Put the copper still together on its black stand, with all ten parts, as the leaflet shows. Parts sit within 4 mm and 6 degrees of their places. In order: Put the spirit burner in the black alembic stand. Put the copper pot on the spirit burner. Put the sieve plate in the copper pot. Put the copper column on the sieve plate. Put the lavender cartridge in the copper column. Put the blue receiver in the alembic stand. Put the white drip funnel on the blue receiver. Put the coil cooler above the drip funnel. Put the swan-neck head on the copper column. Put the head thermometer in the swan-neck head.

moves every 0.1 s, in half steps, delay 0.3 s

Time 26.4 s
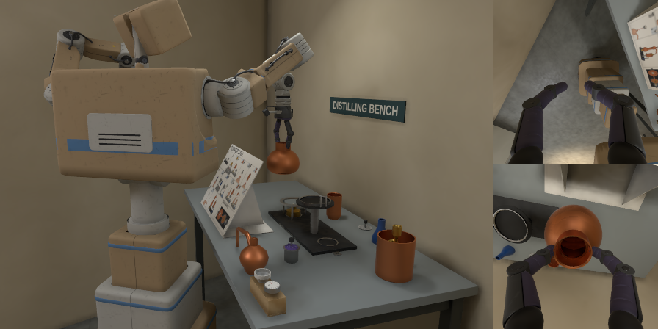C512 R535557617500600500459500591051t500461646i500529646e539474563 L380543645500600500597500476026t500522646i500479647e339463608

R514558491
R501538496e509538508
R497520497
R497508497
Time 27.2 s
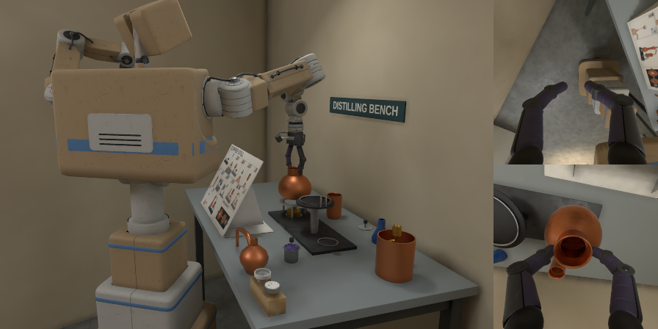C512 R545580612500600500459500591051t500461646i500529646e547489561 L380542645500600500597500476026t500522646i500479647e339463608

hold
hold
hold
hold
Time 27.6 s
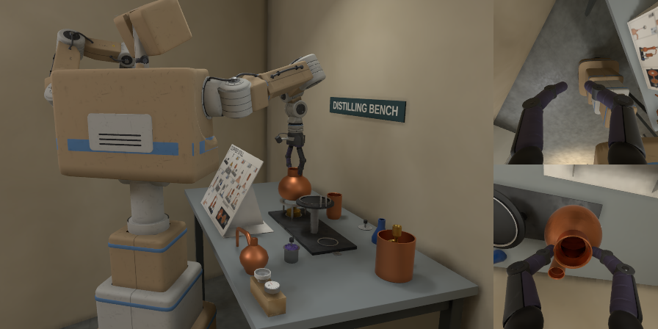C512 R545580612500600500460500591051t500461646i500529646e547489561 L380542645500600500597500476026t500522646i500479647e339463608

R496494499
hold
hold
hold
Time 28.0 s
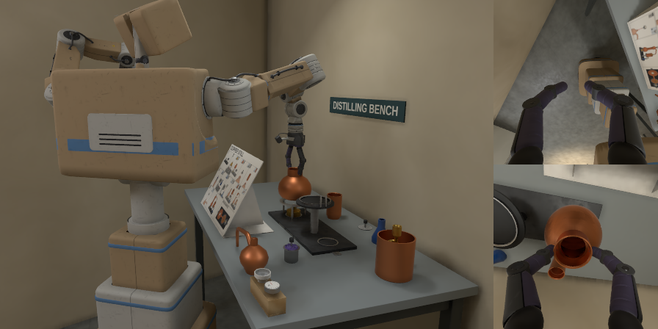C512 R545580612500600500460500591051t500461646i500529646e547489561 L380542645500600500597500476026t500522646i500479647e339463608

R499496499
R499500499
R497504497
R497504497
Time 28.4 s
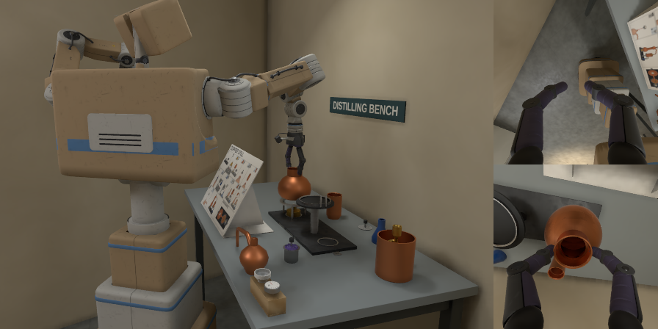C512 R545580613500600500460500591051t500461646i500529646e547489561 L380543645500600500597500476026t500522646i500479647e339463608

R497504497
R497504500
R499506499
R497504497
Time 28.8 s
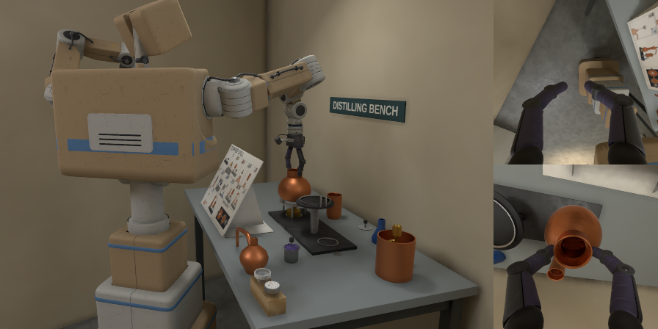C512 R545582613500600500459500591051t500461646i500529646e547490562 L380543645500600500597500476026t500522646i500479647e339463608

R497504497i500467487
R497504497
R497506497
R497506497
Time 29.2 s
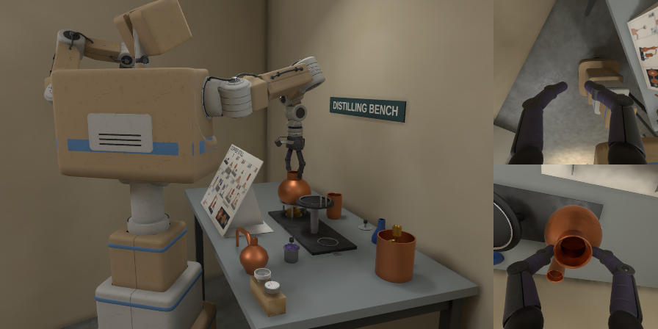C512 R545584613500600500460500591051t500461646i500529646e547491562 L380543645500600500597500476026t500522646i500479647e339463608

R497502497
hold
R499494499
hold
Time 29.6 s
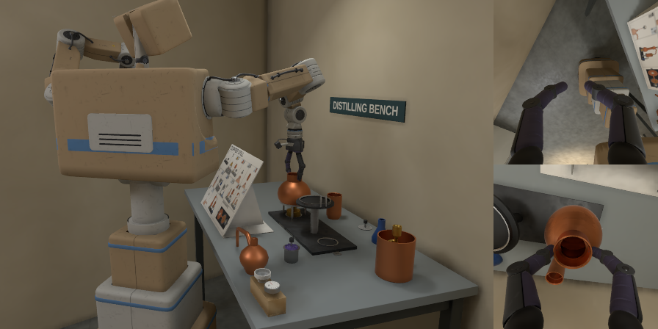C512 R545586613500600500460500591051t500461646i500529646e547492562 L380542645500600500597500476026t500522646i500479647e339463608

hold
R498496496
hold
hold
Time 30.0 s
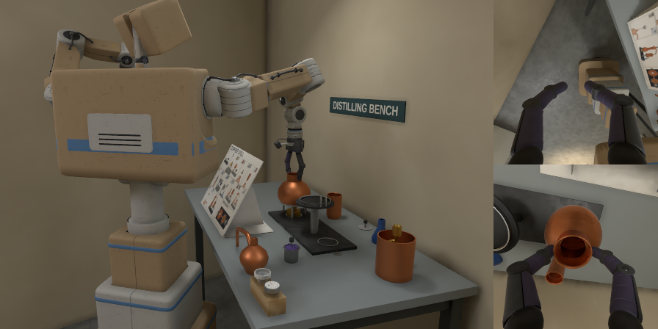C512 R545586613500600500460500591051t500461646i500529646e547492563 L380543645500600500597500476026t500522646i500479647e339463608

Rt500513498i500481495
R497494497t500501500i500498500
R497486497t500498500i500502500e500508503
R497476497t500496500i500504500
R500472497t500492500i500513500
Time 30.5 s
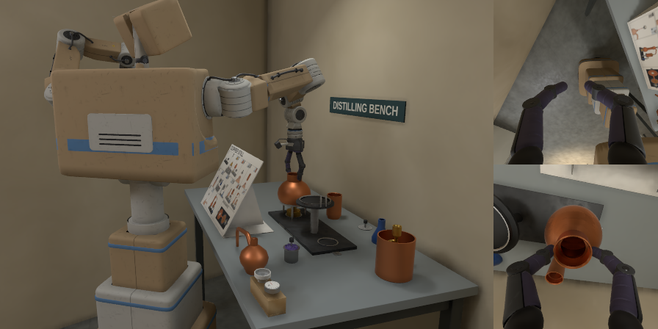C512 R545586613500600500459500591052t500461646i500529646e547492562 L380543645500600500597500476026t500522646i500479647e339463608

R499474499t500492500i500514500
R499482499t500498500i500509500
Rt500503500
hold
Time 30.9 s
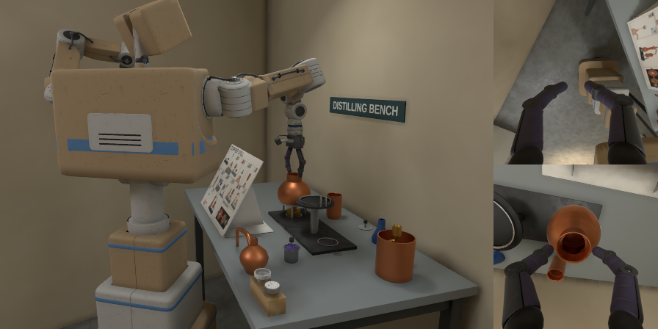C512 R545582613500600500460500591067t500454646i500538647e548492562 L380542645500600500597500476026t500522646i500479647e339463608

hold
hold
hold
hold
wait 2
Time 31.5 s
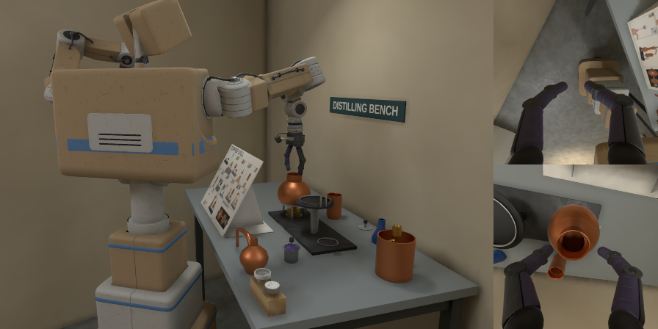C512 R545580613500600500460500591071t500455646i500543647e548491562 L380543645500600500597500476026t500522646i500479647e339463608

R504488496t500512500i500488500
R514478494
R539470487503500497500t500512500i500488500
R564468480504500493500t500502500i500497500
R586476470504500490500t500509498i500487497
R597486464505500488500t500503499i500496499
R601502459505500486500t500511498i500485497
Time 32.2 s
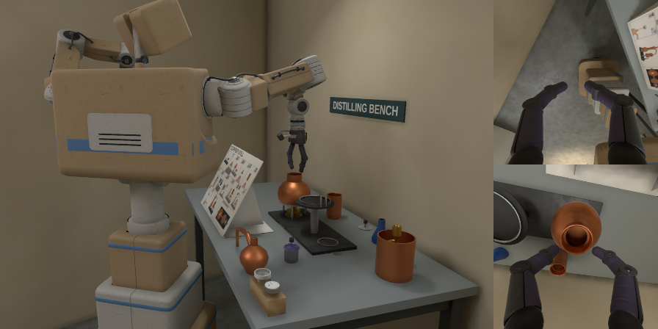C512 R549577612501600501459499591049t500467646i500533647e549490560 L380543645500600500597500476026t500522646i500479647e339463608

R600516458505500486500t500499501i500502501
R594530455506500484500t500506499i500492499
R590542454506500484500t500497501i500505502
R582552453506500484500e523546462
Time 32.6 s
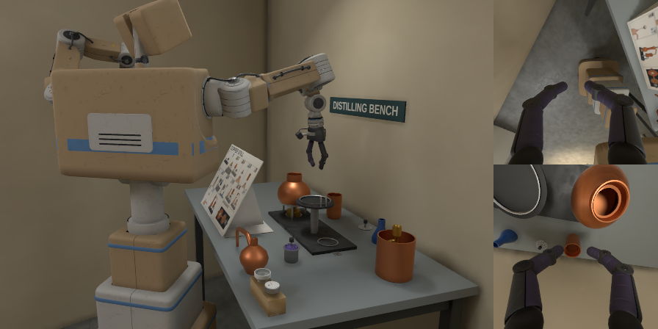C512 R568575606508600504459499591034t500474645i500524645e554490551 L380542645500600500597500476026t500522646i500479647e339463608

R578560455506500484500e523560459
R574568454506500484500e519562464
R566570457506500484500e513554471
R556574459506500487500i500501500e506546476
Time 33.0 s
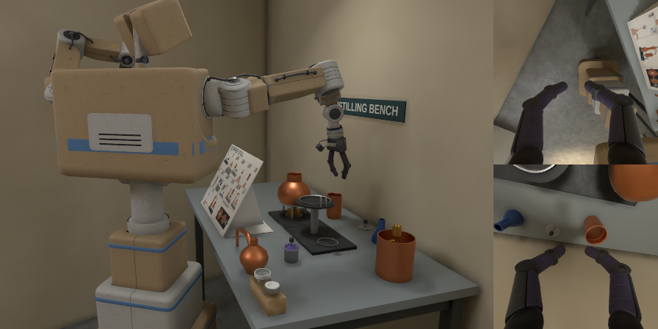C512 R588583597518598508459500591032t500474646i500524646e559496543 L380542645500600500597500476026t500522646i500479647e339463608

R549576461505500488500e502540489
R533562473504500493500e499534501
R518550483504500496500e497534503
R504534493
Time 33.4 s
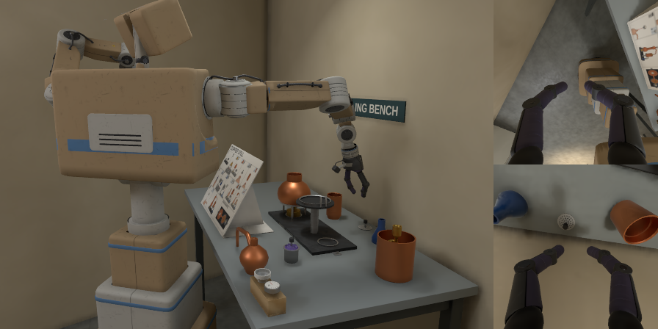C512 R603599588527595512459500591036t500473646i500526647e562508536 L380543645500600500597500476026t500522646i500479647e339463608

R498522496501500499500
R494512500
R496506499
R497500500
